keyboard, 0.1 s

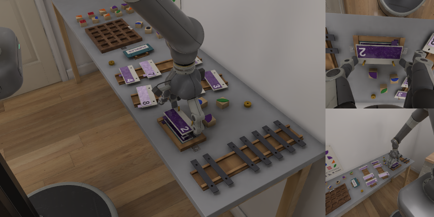R 24 666 726, -1 100 2, -47 -2 88, 114, tips 0 -72 176, 30 102 174, 0 65 178, -30 94 176. Camera 723, -4 66 75, 100 7 0

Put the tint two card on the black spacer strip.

> f6 x15
